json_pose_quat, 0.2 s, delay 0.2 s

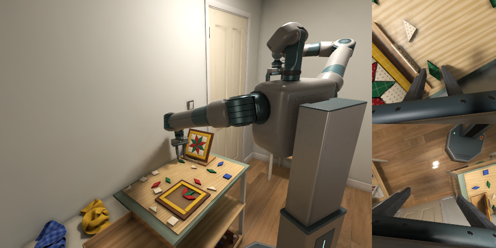R 490 -411 531, 0 0 -100, 0 100 0, 128. L 732 260 54, -2 0 -100, -1 100 0, 42. Base. Camera -470 687 763, 88 -36 -32, -39 -92 -6
{"right": {"position": [0.490, -0.411, 0.531], "rotation": [0.001, 0.000, -1.000, 0.000], "gripper": 0.128}, "left": {"position": [0.732, 0.260, 0.054], "rotation": [0.008, 0.003, -1.000, 0.002], "gripper": 0.042}, "base": [0.000, 0.000, 0.000]}

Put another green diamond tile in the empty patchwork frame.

{"right": {"position": [0.489, -0.410, 0.531], "rotation": [0.000, 0.000, -1.000, 0.000]}, "left": {"position": [0.735, 0.259, 0.045], "rotation": [0.002, 0.003, -1.000, -0.002]}}
